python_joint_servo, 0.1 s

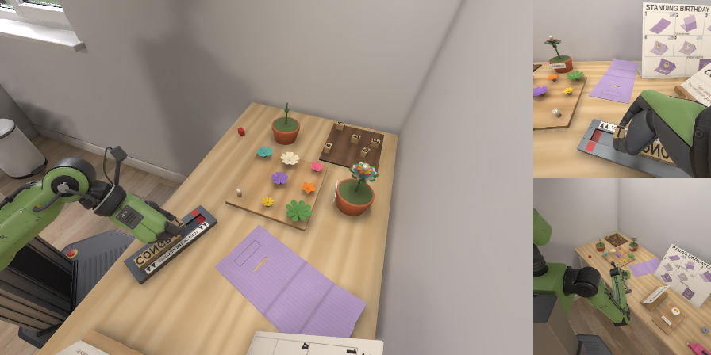R joints -4 25 118 -82 90, 480 -310 60, 42 27 -87, 35 -93 -12, 11, tips 14 29 124, 15 66 125, 7 44 64, -10 42 57. Torso joints 718. Base. Camera 542 -686 565, 28 61 -74, 91 -42 -1
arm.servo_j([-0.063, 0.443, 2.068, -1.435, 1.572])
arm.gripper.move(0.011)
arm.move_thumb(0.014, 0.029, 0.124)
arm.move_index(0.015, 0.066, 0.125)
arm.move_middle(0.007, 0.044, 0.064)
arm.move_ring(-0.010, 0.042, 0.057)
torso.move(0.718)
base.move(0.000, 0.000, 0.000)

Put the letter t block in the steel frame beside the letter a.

arm.servo_j([-0.059, 0.438, 2.064, -1.434, 1.567])
arm.gripper.move(0.000)
arm.move_thumb(0.015, 0.036, 0.123)
arm.move_index(0.016, 0.059, 0.123)
